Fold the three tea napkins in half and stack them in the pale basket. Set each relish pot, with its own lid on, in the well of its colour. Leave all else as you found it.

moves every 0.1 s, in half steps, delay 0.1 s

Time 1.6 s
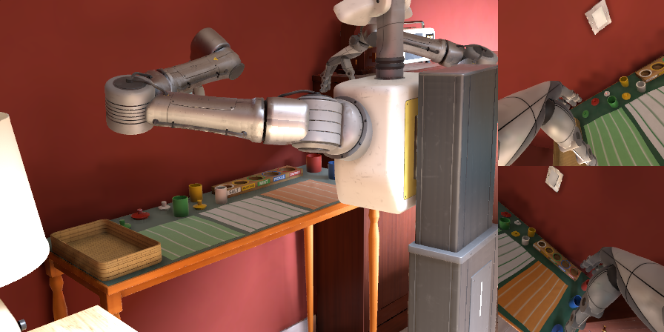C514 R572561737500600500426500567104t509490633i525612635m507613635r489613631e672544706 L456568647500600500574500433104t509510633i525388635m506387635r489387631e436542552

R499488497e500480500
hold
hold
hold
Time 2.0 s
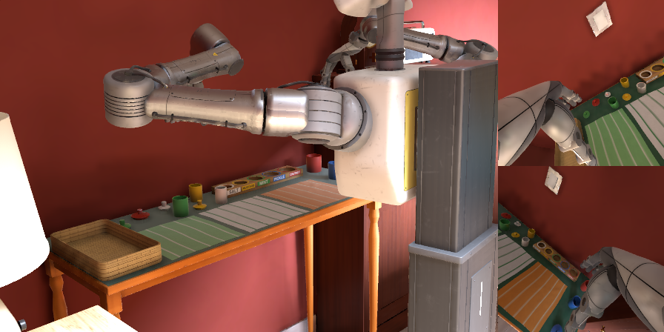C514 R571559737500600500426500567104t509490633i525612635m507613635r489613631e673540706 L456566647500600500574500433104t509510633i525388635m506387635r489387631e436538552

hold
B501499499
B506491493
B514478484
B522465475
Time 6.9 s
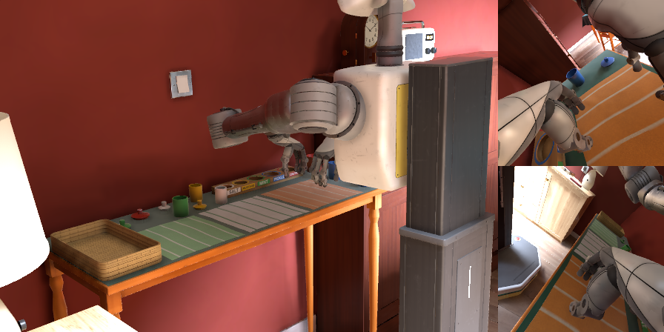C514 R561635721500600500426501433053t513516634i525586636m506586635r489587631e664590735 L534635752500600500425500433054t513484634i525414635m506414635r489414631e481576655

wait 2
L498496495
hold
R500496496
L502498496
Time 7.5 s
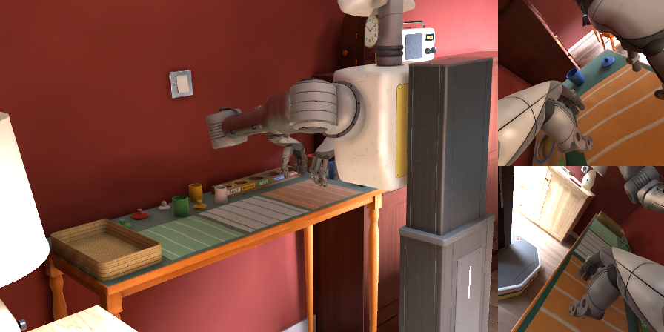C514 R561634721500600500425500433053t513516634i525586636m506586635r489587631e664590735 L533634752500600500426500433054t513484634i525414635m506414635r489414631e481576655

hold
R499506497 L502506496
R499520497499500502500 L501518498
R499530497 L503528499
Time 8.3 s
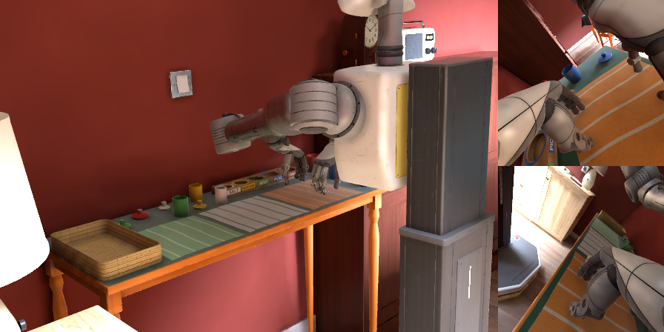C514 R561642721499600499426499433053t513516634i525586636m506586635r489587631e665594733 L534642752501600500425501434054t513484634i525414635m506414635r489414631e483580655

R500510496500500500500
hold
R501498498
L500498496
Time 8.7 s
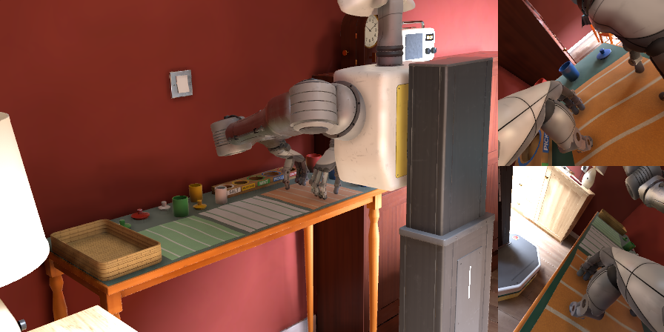C514 R561645720499600499425498434053t513516634i525586636m506586635r489587631e665596732 L534645752501600501425501434054t513484634i525414635m506414635r489414631e484581655

hold
R499502497 L501502498
R499504497 L501504498
R499506497 L500504496
R499504497 L500504496
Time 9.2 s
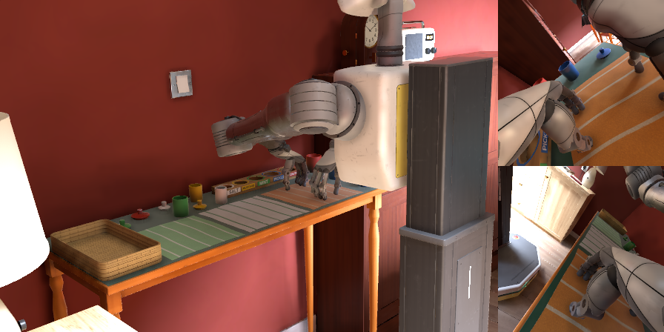C514 R561646720499600499425498434053t513516634i525586636m506586635r489587631e665596731 L534646752501600501425501434054t513484634i525414635m506414635r489414631e484582655

R502506496
hold
Rt500500501
R501504498 L499504497
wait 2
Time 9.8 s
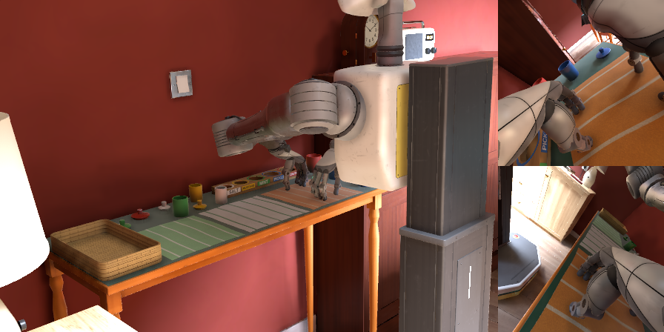C514 R561646720499600499425499434053t513517634i525586636m506586635r489587631e664596731 L534646752500600501425501434053t513484634i525414635m506414635r489414631e484582655

Rt500499500
Rt500500499r500497500 L501502498t500498500i500503500m500503500r500503500
Rt500509499i500495499m500497499r500493500 Lt501490499i500505500r500506500
Rt501518497i499490498m500495499 Lt501480497i499511499m500505499
Rt502526495i499486498m500493499 Lt502473494i499514497m500507498r500504500
Rt503533491i499483497m500490498r500497500 Lt502474493i499517497m500509498r500505500
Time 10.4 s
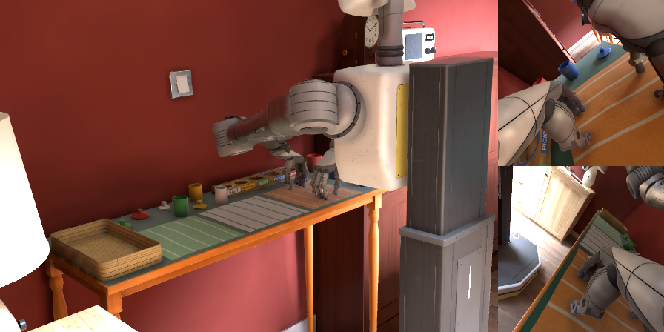C514 R561646721499600499425499434039t514525633i524578634m506582634r489580631e664596731 L535646752501600501425501434036t515471633i524420635m506419635r489419631e484582655

Rt501521494m500491499r500495500 L498502495t498512502i501497501m500500501r500499500
R500502496t496480505i501509502m500501502r500501500 Li501490503r500498500
R501498498m500506503 L502498496i501486503m500495502
R501498498m501508503 L501500498t498510502i501488502
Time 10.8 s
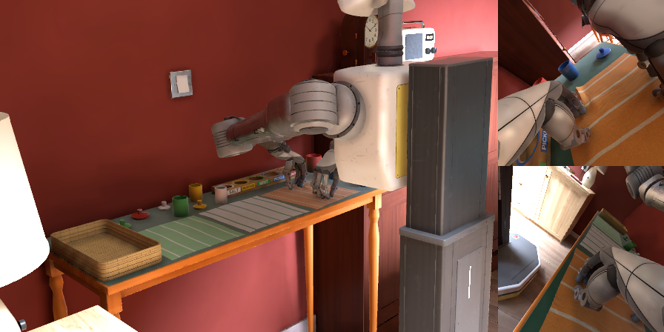C514 R561647720499600499425498434020t517537631i524571634m506575634r489578631e664597731 L534646752501600501425502434034t515472633i524424635m506421635r489419631e484582655

Rt498487502i501507501m501506502 Lt499506501i501490501m500499500
Rt498490501i500502500 Lt499504501i501492500
Rt498490501m500504501
Rt498490501i500499500 Lt499505501
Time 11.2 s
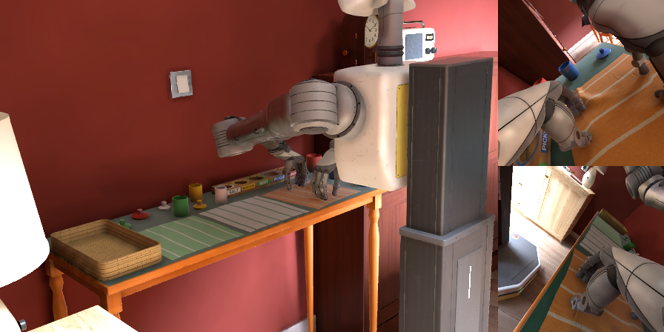C514 R561646720499600499425498434039t514525634i525581635m507580636r489581631e664596731 L534646752501600501425502434044t514477634i525415636m506419635r489419631e484582655

Rt498490501 Li500503500
Li499506500
Rt498490500 Lt499505500
Rt499497500m500499500r500498500 Lt500501500i500502500m500502500r500502500
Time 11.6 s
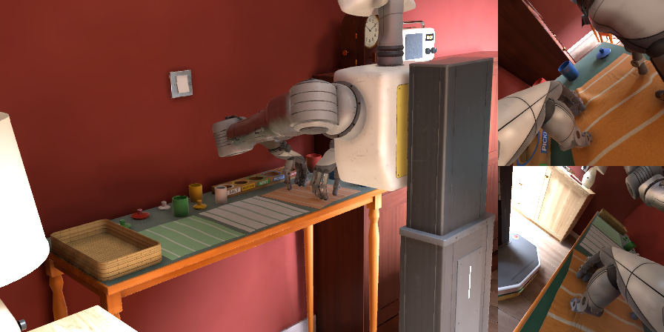C514 R560646720499600499425498434042t514523634i525580635m507582636r489581631e664596731 L535646752501600501425501434043t514478634i525418636m506419635r489419631e484582655

Rt500504499i500497499m500497499r500495500 L499504497i500502500m500499500
R501506498t501512499i499494499m500496499r500494500 Lt500494499i500505499m500501500r500505500
Rt501518497i499491499m500495499 Lt501488498i499508499m500502500
Rt501517497 L499506497t501484497i499509498m500504499
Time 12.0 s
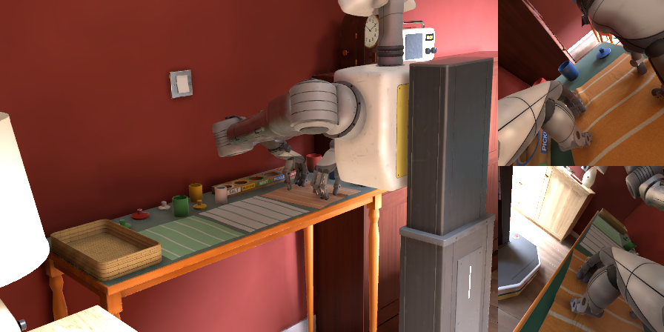C514 R561646721499600499425499434037t514524634i524576635m507578635r489575631e664596731 L534646752501600501425501434040t514477634i525421635m506420635r489423631e484582655

Rt499495501i501504501m500501501r500504500 Lt501489498r500502500
Ri501507501m500503501 Lt499497500i500504500m500503500r500503500
R501498498i501509501m500504501r500504500 L499498497t499501500i500503500r500504500
Rt498489502i501506501 Lt499500500i500503500m500502500
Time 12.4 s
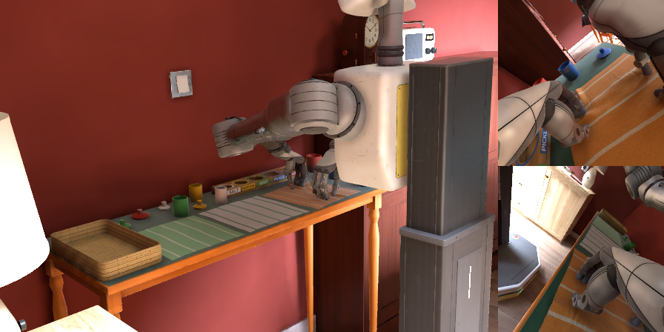C514 R561646720499600499425498434030t515530633i525577635m507577635r489578631e664596731 L535646752501600501425502434024t516465632i524426635m506424635r489426631e484582655

Rt498490501i500502500 Lt499498500i500504500m500502500r500503500
Ri500499500m500499500 Lt499498500m500502500
Rt499492501m500499500 Lt499498500m500502500
Lt498512502i500494501m500497501r500493500
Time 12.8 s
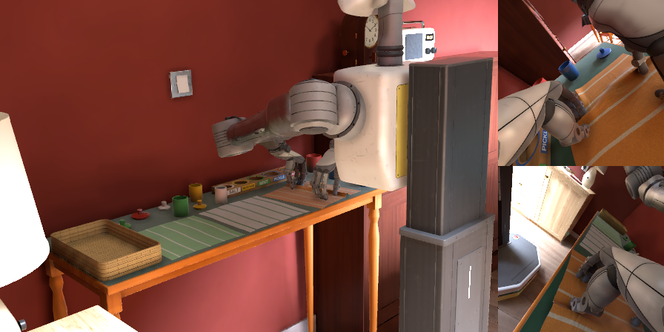C514 R561646720499600499425498434040t514523634i525580635m507579635r489579631e664596731 L535646752501600501425502434020t516464632i524428635m506426635r489429631e484582655

Ri500499500 Lt498514502i500491501m500495501r500491500
Rt499495500 Li501490500
L501500498t499508501i501492500
Rt499496500 Lt499507501
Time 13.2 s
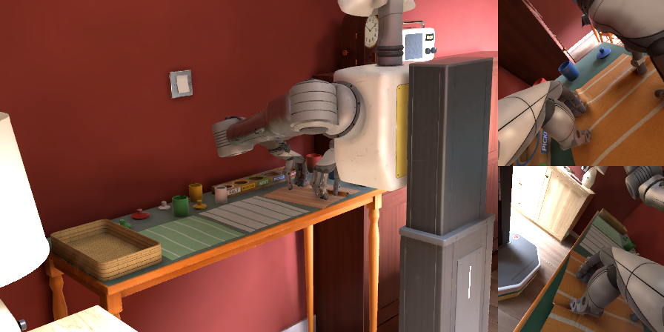C514 R561646720499600499425498434041t514521634i525579635m507579635r489579631e664596731 L535646752501600501425501434036t515473634i525420635m506422636r489421631e484582655

Rt500497500 Lt499507500i500501500
R499498497 L500496496i500504500
R499492497t500498500 L500490496
R499484497 L499484497t500501500
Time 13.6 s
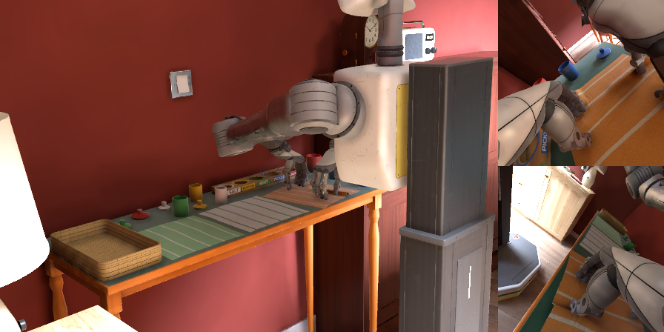C514 R560646720499600499425498434043t513519634i525578635m507579635r489579631e664596731 L535646752501600501425501434042t514480634i525420635m506422636r489421631e484582655

R501480498t500502500i500501500m500501500r500501500 L499480497t500499500i500499500m500499500r500499500
R501482498502498501500 L500482496500498500500t500498500
R503488499502496501500i500502500m500502500r500502500 L498486495500496500500t500499500m500498500r500498500
R505492503501490498500t500499500i500503500m500503500r500503500 L493492492500490500500t500502500i500497500m500497500r500497500
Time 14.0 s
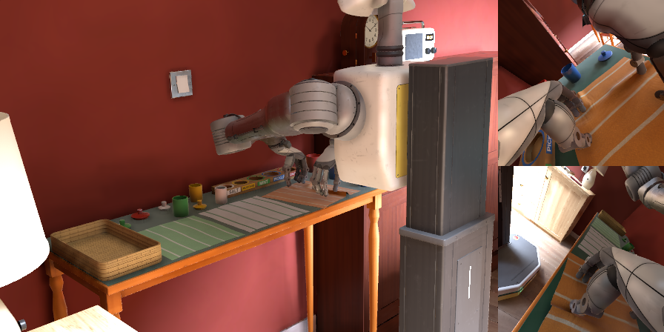C514 R561643720498600499426498433043t514520634i525579635m507579635r489580631e665594732 L535643752501600501426501433042t514479634i525420635m506421636r489420631e483580655

R506494505501486498500t500501500i500501500m500501500r500501500 L489494490500486500500t500501500i500499500m500499500r500499500
R505496507501484498500t500497500i500504500m500504500r500504500 L490496488500484500500t499503500i500496500m500496500r500497500
R508496506501484498500t500499500i500501500m500501500r500501500 L490496488499484502500t500501500i499500500m500499500r500499500
R508496506501486498500t499496500i500503500m500503500r500503500 L492496489499486502500t499503500i500497500m500496500r500496500
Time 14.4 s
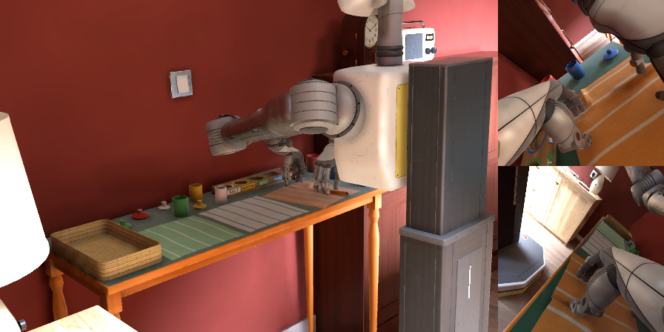C514 R562642722500600500433500426047t513519634i525583635m507583635r489583631e663592734 L532642751500600501433501426048t513481634i525417635m506417636r489417631e480580653

R506498505501488498500t499496500i500504500m500504500r500504500 L496496491500490500500t499504500i500496500m500496500r500496500
L497498492500494500500i500496500
Rr500502500
hold
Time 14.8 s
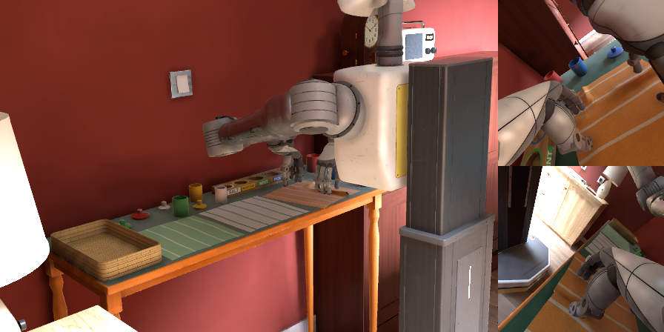C514 R563642723500600500438500421055t513515634i525587635m507587635r489587631e662591735 L532642749500600500438500421055t513485634i525414635m506413636r489413631e478581651

hold
R499502497 L499502497
R498508495502502501500t500499500i500501500m500501500r500501500 L499508497500502500500t500501500i500499500m500499500r500499500
R498510495t500498500r500502500 L499512497t500503500i500497500m500498500r500497500
R498510495499504502500r500501500 L501510498t500501500i500499500m500499500r500499500
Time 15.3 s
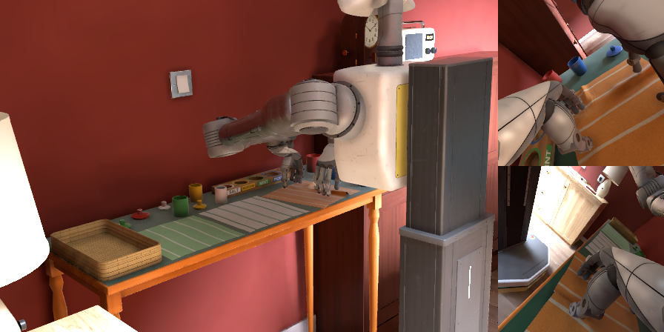C514 R563643723500600501437501422056t513515634i525587635m507588635r489588631e662592735 L531643749500600500437500422057t513485634i525413635m506412636r489412631e478581651

R497510496i500501500m500501500r500501500 L502510496500502500500t500503500i500497500m500497500r500497500
R497508496500504500500t500499500r500501500 L500510496
hold
R499500497 L499500497
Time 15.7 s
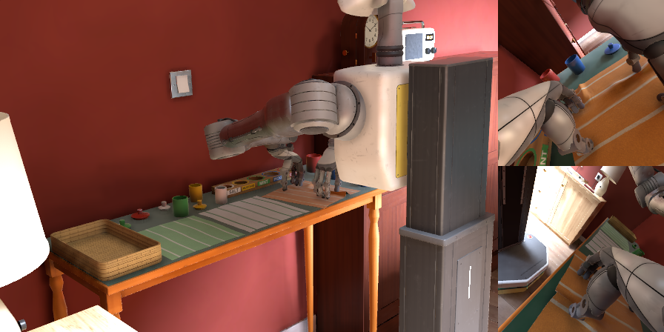C514 R562645723500600500435500424059t512513634i525588635m507589635r489589631e662594734 L531645749500600500437500423062t512488634i525410635m506410636r489409631e479582651

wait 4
R500500496 L499500497
R500502496 L499504497
R501504498 L502506496
R501504498 L502504496
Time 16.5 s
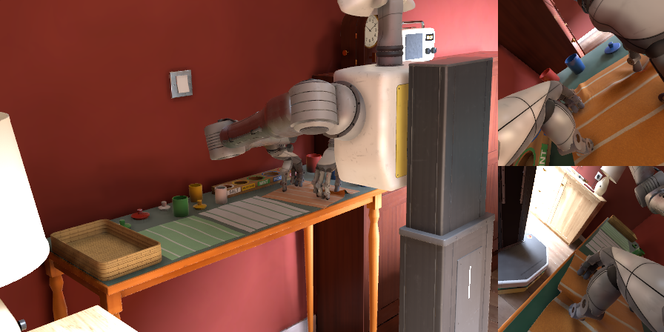C514 R562646723500600500435500424059t512513634i525588635m507589635r489589631e662594734 L531646749500600500437500423063t512489634i525409635m506409636r489409631e479583651

R499504497 L500504496
R499506497
Ri500501500
R500504500t500503500i500498500m500498500r500498500 Lt501497500i500502500m501502500r500502500
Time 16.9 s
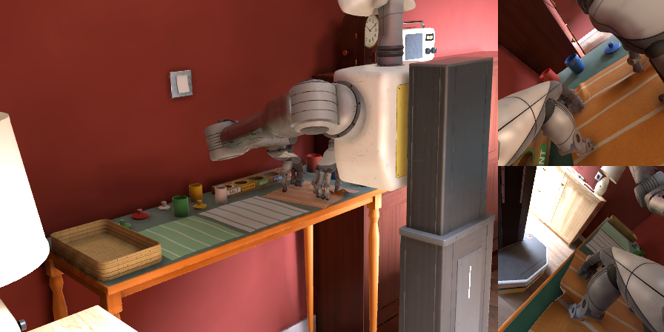C514 R562646723499600500435500424060t512512634i525588635m507588635r489589631e662594733 L531646749500600501437501422063t512489634i525409635m506410635r489409631e479583651

Rt501505500i500495500m500495500r500495500 Lt501494500i500505500m500505500r500505500
hold
Ri500495500r500495500 Lt501495500i500505500m500505500r500505500
Rt501505500i499495500m500495500r500495500 L499504497t501496500i500505500m500505500r500505500
Rm500495500r500495500 Li500505500m500505500r500505500
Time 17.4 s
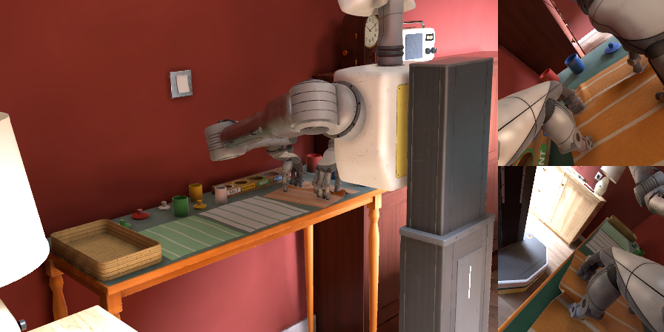C514 R562646723500600500435500424055t513514634i525586635m507584635r489584631e662594734 L532646749500600501437501422055t513484634i525412635m506413635r489414631e479583651

Rt501505500i500495500r500495500 Lt501496500m500505500r500505500
Rt501505500i500495500m500495500r500495500 Li500505500m500505500r500505500
Rt501505500m500496500r500495500 Lt501496500m500505500r500505500
Rt501505500i500494500m500495500r500495500 Lt501496500i500505500m500505500r500505500
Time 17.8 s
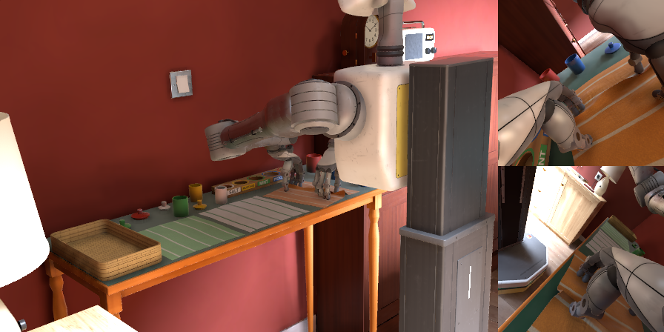C514 R562646723500600500435500424049t513516634i525584636m507579635r489578631e662594734 L532646750500600500437501422049t513481634i525414636m506418635r489420631e479583651

Rt501506500m500496500r500495500 Lt501496500i500505500m500505500r500505500
Ri500498500m500496500r500495500 Lt501496500m500505500r500505500
Rt501506500i499499500m500495501r500495500 L500506496t501496500i500505500m500505500r500505500
Rt501506500r500495500 Lt501496500i500506500m500505500r500505500
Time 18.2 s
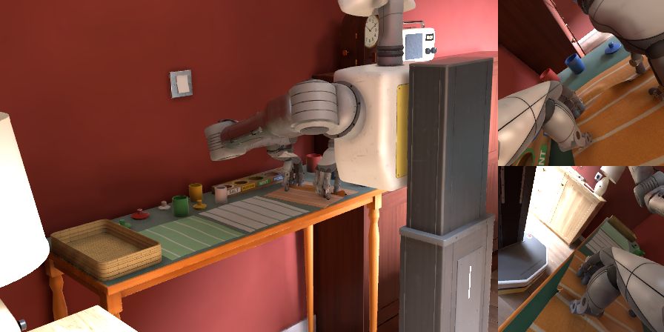C514 R562646723499600500435500424043t513519634i525583636m507573635r489571631e662594734 L532646750500600500437501422042t514478634i525415636m506424635r489427631e479583651

Rt501507500m500495500r500495500 Lt501496500m500505500r500505500
Rt501507500m500494500r500495500 L498504495t501495500i500506500m500505500r500505500
R501504498t501507500m500494500r500495500 Lt501495500i500506500m500505500r500505500
Rt501508500m500494500r500495500 Lt501495500i500507500m500506500r500505500
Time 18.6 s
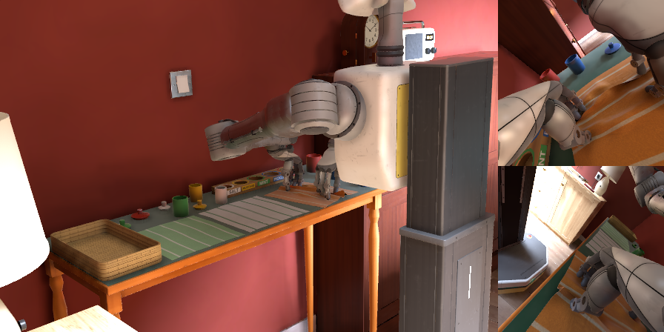C514 R562646723500600500435500424037t514522635i525583636m507568636r489565631e662594734 L532646750500600501437501422034t515474634i525419636m506429636r489433631e479583651

Rt501509499m500494499r500495500 L498506495t501496500i500507499m500506499r500505500
Rt502510499m500494499r500494500 Lt501496500i500507499m500506499r500505500
Rt502510499m500494500r500494500 Lt501496500i500507499m500506499r500505500
Rm500495500r500494500 L499504497t501496500m500505500r500505500
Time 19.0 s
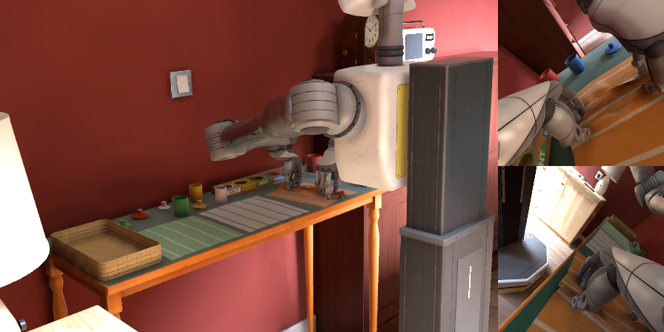C514 R562646723500600501435500424028t515527635i524582636m507561635r489559632e662594734 L532646750500600500437500422022t515469634i525425635m506435635r489439631e479583651

Rt501507500m500494500r500495500 Lt501496500i500504500m500505500r500505500
Rt501507500m500494500 Lt501495500i500503500m500505500r500505500
Rt501507500m499494500 L499506497t501494500i500503500m500505500r500505500
Rt502509499 Lt501493500i500504501m500505500
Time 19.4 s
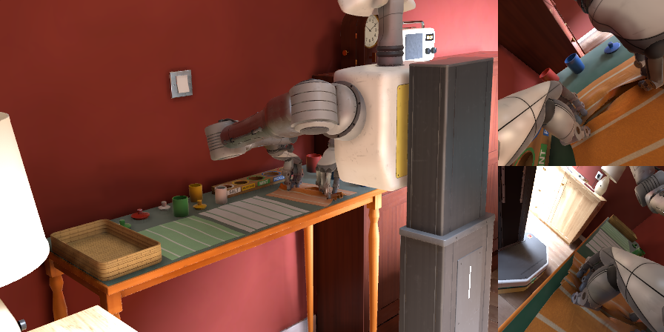C514 R562646723500600500435500424020t515532635i524582636m507555636r489552632e662594734 L531646749500600500437500422015t516467635i525431635m506441635r489446632e479583651

Rt502510499 L501506498t501492500m500505500
Rt502514496i500494499m500496498r500509500 L501506498t502491499i500505500m500506500
Rt503527490i499485497m500492496r500508500 L501506498t502490499i500507500
Rt505538482i499479495m499488493 Lt502489499i500507500m500502499
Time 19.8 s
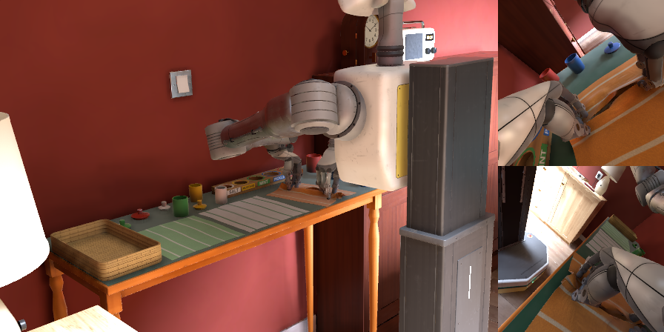C514 R562646723500600501435500424014t516537635i524581636m506552636r489553632e662594734 L531646749499600500437499422007t516464636i525435636m507445636r489449632e479583652

Rt505536482i499483495 L500504496t501495499i500506500
Rt504533483r500499500 Li500507499
Rt503530484 Li499508498
Rt503529485 Lt501491498i499505499m500503499
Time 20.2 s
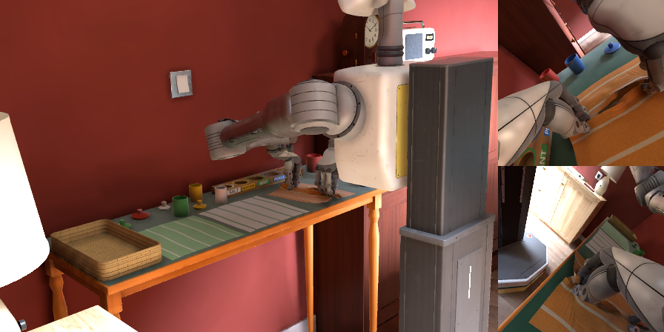C514 R562646723500600500435500424000t518548632i524564632m508555637r489559632e662594734 L531646749500600500437500423002t516462636i526442636m507445637r489449632e479583651

Rt503528485i499493498r500499500 Lt503477493i497509496m499507497
Rt503528485 Lt505464485i496516492m499511494
R500504496t503528485r500499500 L499504497t506458479i495520489m498514492
Rt503528485 Lt505460479i494520490
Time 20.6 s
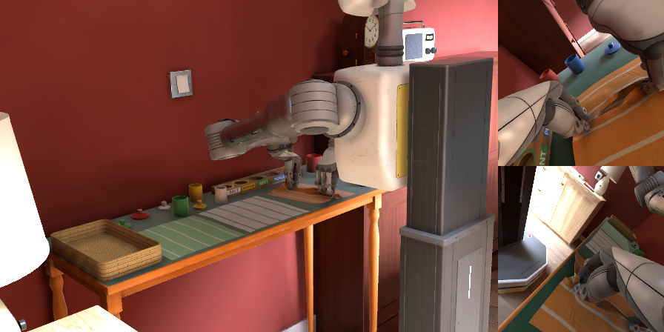C514 R562646723499600500435500424000t518549632i524565632m508555637r489558632e662594734 L532646749500600500437500423000t517459635i526445636m507445637r489449632e479583651

Rt503528485 Lt505460480i493518491
Rt503528485i499492497 Lt505460480i494519491m496514493
R502504496t503527485 Lt505460480
Rt503527485 Lt505460479
Rt503527485i499491497r500499500 Lt505460480i495520490
Rt503527485 Lt505460480
Rt503527485 Lt505460480
Rt503527485 Lt505460479
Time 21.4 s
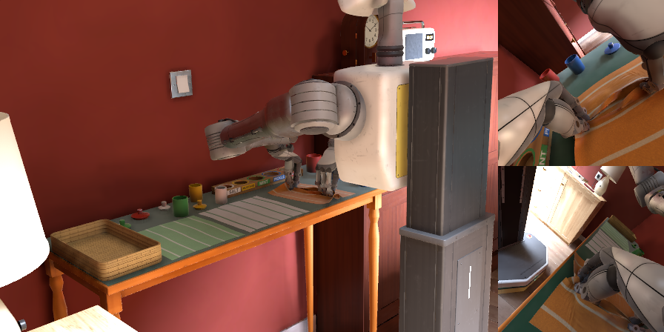C514 R562646723499600500435500424000t519550632i524565633m508555637r489556632e662594734 L532646749500600500437500423000t517458635i525445636m509445637r489449632e479583651

Rt503527485 Lt505460479
Rt503525487i499493498m498486493r500502500 Lt505462481i495518491m496513493r499498500
Rt499506497i500503501m499503499r500511501 Lt501482492i498502498m498498498r499490501
Rt494474503i501520503m500524500r500524502 Lt496517500i500475502m500471502r500471502
Rt493461503i501528502m498538498r500533500 L499502497t495532500i500467501m502459500r500460501
Rt492455502i501523501m499539499r500524499 Lt493541500i500464499m500464499r501471499
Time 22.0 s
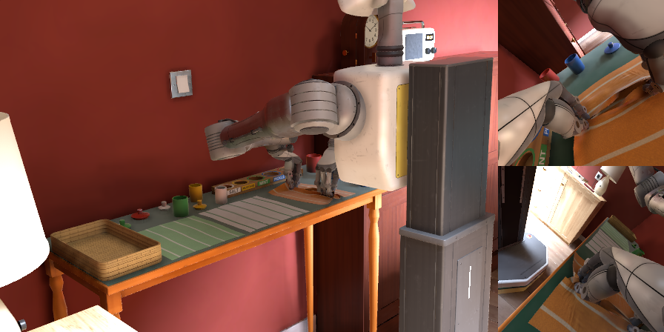C514 R562646723500600500435500424001t519549631i524572634m508560636r489568633e662594734 L531646749500600500437500422000t518456633i525440636m506439636r488437633e479583651

Rt496474500m497528498 Lt496525498i498469496m499475497
Rt498489499m497518497r500507499 Lt499510499i497478496m499487498r500493498
Rt500498500i500501500m498511498 Li499491499
Li501504501
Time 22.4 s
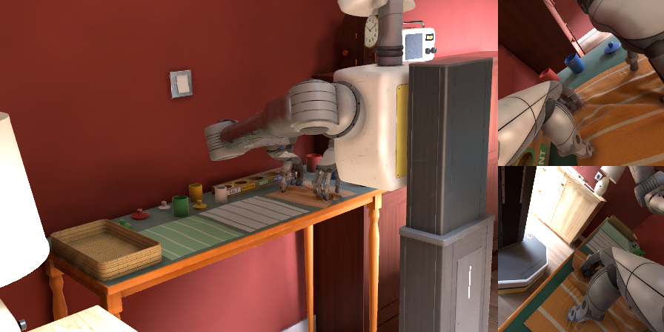C514 R562646723500600500435500424075t511506634i525594635m506599634r489592632e662594733 L531646750500600500437500423078t511494634i524398633m506401634r489407632e479583651

R499500497i499501500m500502500 Li501508502m500496500
R499502497m500498501 L499500497t500493500i501509502m500502501r500503500
Rt500504500i500498500m501499501r500499500 L499502497t501486499i500510501m500506501
Rt501513500i500493500m501495502r500498500 Lt501479499i500513501m500509501
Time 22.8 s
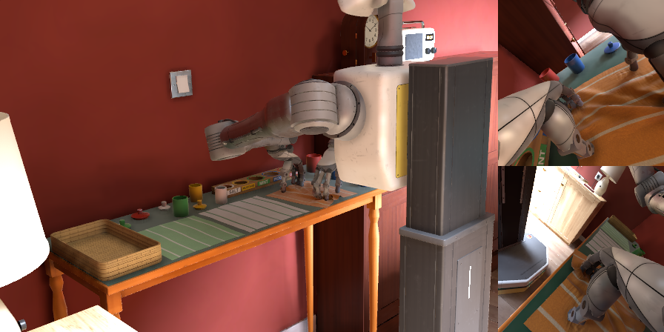C514 R562646723500600500435500424078t511506634i525595635m505604633r489596631e662594733 L531646749500600500437500423077t511493634i525402635m506397634r489405631e479583651

Rt501521499i500488500m501493502 Lt501483498i500512500m500509500r500503500
Rt501522498i499488500m501492501r500497500 Lt500492499i500510499m500508500r500506500
R499504497t501515498i499491499m500492500r500495500 Lt499499500i500508499m500507500r500509500
R501504498t499505499i500493499m500490500r500492500 Lt499503501r500508500
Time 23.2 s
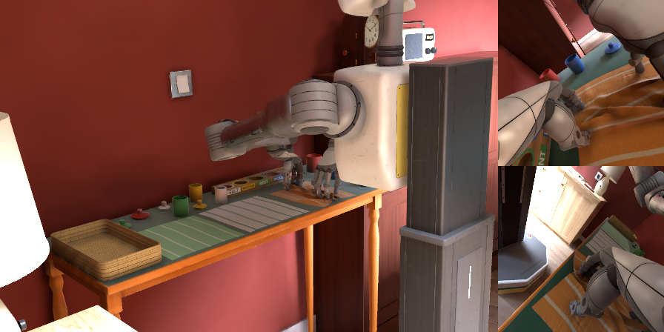C514 R562646723500600500435500424053t514523634i524585636m506599635r489593631e662594734 L532646750500600500437501423047t515473633i525412635m506408635r489409631e479584651

Rt497485501i501506500m500491500r500498500 Lm500505500r500506500
Rt497481501i501514500m500496500r500504500 Lt499503500r500504500
Rt497480501i500516501m500500501r500509500 Lr500503500
Rt497483500i500511500m500503501
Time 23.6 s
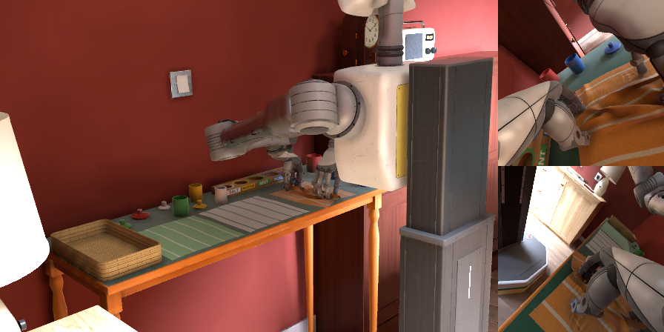C514 R562646723499600500435499424054t513519634i525588635m506591635r489590632e662594733 L531646750500600500437500423044t514475633i525417635m506412635r489418631e479583651

Rt498487500i500503500m501504501r500503500 Lt499502501
Ri500499500 Lr500501500
Rt500501500i500499500
R501496498t501505500i500497500r500499500 L500496496t499504501i500499501m500500501r500498500
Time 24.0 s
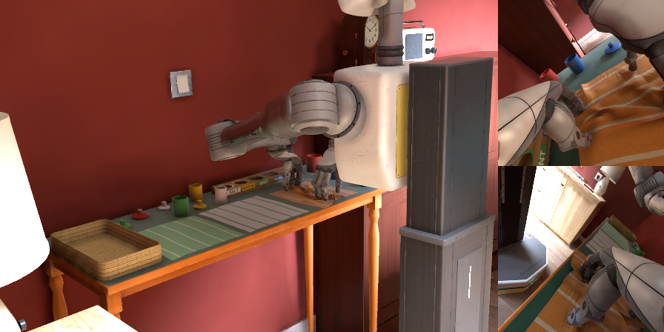C514 R562646723499600500435499424077t511501634i525597635m507592635r489596632e662594733 L532646750500600500437500423045t514477634i525417635m506413635r489420631e479583651

R501486498i500497500m500502500 L500486496t499504500i500500501m500502501
R499474497t501505500i500496500m500499500r500497500 L499472497t499507499i500496500m501500500r500493500
R500464496t500506500i500497500m499497499r500495500 L499462497t500502500i500501500m500503500r500498500
R501464498t500501500i500499500m499500500r500498500 L499466493t499504500i500497500m500499500r500496500
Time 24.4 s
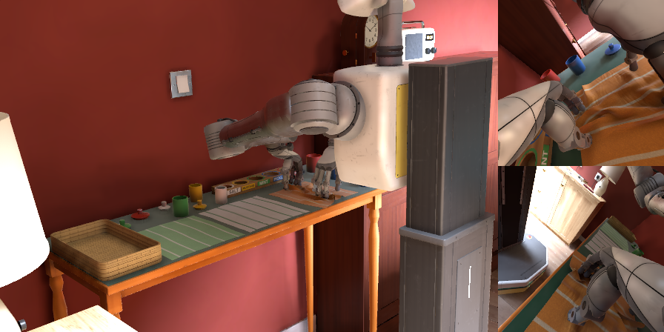C514 R562644723500600500435500424071t511506634i525594635m507594635r489595632e662593734 L531644750500600500437500423049t513481634i525416636m506414635r489417631e479582651

R504472502t500502500i500497500m500497500r500498500 L496474491500502500500t500501500i501500500m500501500r500499500
R513482513500504500500t501505500i500495500m500495500r500496500 L487480482500504500500i500499500
R524488528500506500500i500495500r500495500 L478484469500508500500t500499500i500501500r500501500
R531490536500508500500t501507500i500495500m500493500r500495500 L468490457500512500500t501495500i500504500m500504500r500504500
